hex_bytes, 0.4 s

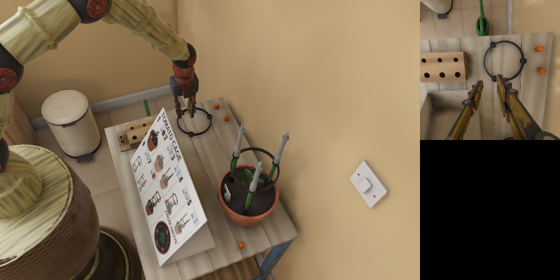R -53 1010 838, 0 100 0, 93 0 36, 32. Base. Camera 1838, 3 82 57, 100 -4 0

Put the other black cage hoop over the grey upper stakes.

98C734B608098007F2C1D800800800
